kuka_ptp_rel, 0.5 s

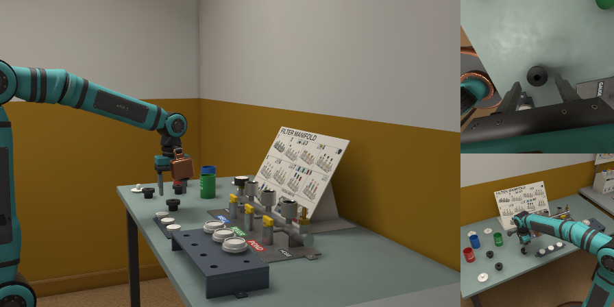R joints -23 -4 114 0 70 106, 556 208 63, 0 0 -100, 99 12 0, 68. Camera 380 -1315 439, 24 96 -16, 97 -24 0

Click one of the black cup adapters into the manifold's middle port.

PTP_REL {A1 0.05, A2 0.85, A3 2.35, A4 -0.01, A5 -3.13, A6 -0.04}
